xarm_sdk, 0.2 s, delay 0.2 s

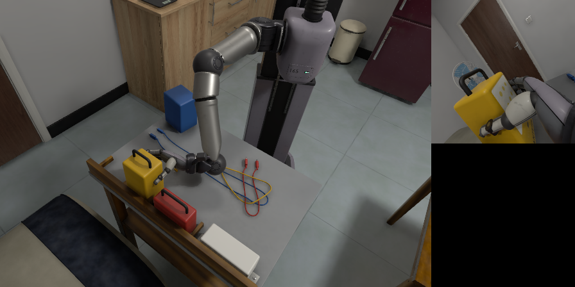R 559 -445 111, 73 -68 -5, -67 -73 8, 81, tips 12 -9 103, 17 91 101, 3 85 106, -11 86 102. Base. Camera 1048 -235 788, -68 -3 -73, -12 99 7
arm.set_servo_cartesian([558.8, -444.6, 111.2, 122.7, -84.3, 14.5])
arm.set_gripper_position(850)
arm.move_thumb(11.9, -9.1, 103.2)
arm.move_index(16.7, 91.4, 100.9)
arm.move_middle(2.5, 84.6, 105.8)
arm.move_ring(-11.2, 86.3, 102.2)
base.move(0.0, 0.0, 0.0)

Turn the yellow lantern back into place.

arm.set_servo_cartesian([560.8, -445.6, 105.8, 121.4, -84.4, 15.8])
arm.set_gripper_position(732)
arm.move_thumb(12.9, 17.8, 105.1)
arm.move_index(17.2, 74.9, 105.0)
arm.move_middle(4.2, 63.1, 104.6)
arm.move_ring(-10.7, 77.6, 104.0)
base.move(-0.1, 0.1, 0.0)
